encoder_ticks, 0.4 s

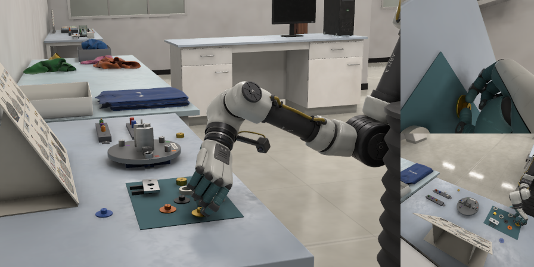R joints 18 2 102 38 -85 -92, 533 -140 9, 53 -1 -85, 1 100 0, 2, tips 18 34 106, 18 57 108, 6 44 65, -10 41 57, -21 40 52. Torso joints 327. Base. Camera 746 770 407, -23 -94 -25, -97 24 -2
2255,2069,3204,2484,1076,999,2,18,34,106,18,57,108,6,44,65,-10,41,57,-21,40,52,327,0,0,2048

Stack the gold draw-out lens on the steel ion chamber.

2246,2119,3267,2450,1105,1147,0,18,37,104,19,53,106,6,45,64,-10,42,57,-21,41,52,327,0,0,2048
